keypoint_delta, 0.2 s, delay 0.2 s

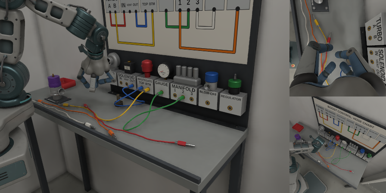R -228 323 988, -19 89 41, 98 19 4, 34, tips 0 -32 157, 1 0 152, 0 20 124, -21 0 124. Base. Camera 431, -2 36 93, 100 5 0

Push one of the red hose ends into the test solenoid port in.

R491543520455488459455500492t500500500i500500500m500501501r500500500
